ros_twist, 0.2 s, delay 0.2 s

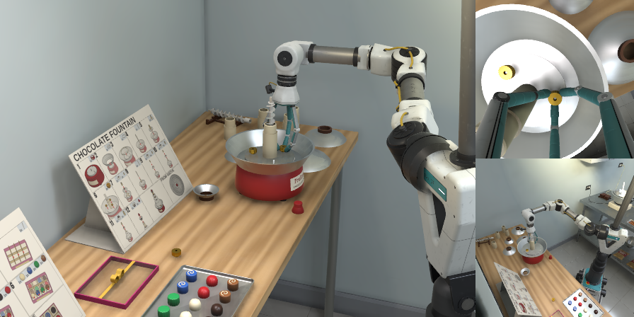R 258 -697 124, 5 7 -100, -100 6 -5, 19, tips 0 -15 198, 15 8 199, -15 8 199. Base. Camera 830 1404 1078, -18 -89 -42, -98 20 0

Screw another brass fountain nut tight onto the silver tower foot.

twist: {linear: {x: 0.000, y: 0.000, z: 0.000}, angular: {x: 0.00, y: 0.01, z: -0.49}}
gripper: {position: 0.004}
thumb: {thumb_x: 0.000, thumb_y: 0.011, thumb_z: -0.011}
index: {index_x: -0.020, index_y: -0.012, index_z: -0.010}
middle: {middle_x: 0.016, middle_y: -0.009, middle_z: -0.010}
cmd_vel: {linear: {x: 0.000, y: 0.000}, angular: {z: 0.00}}
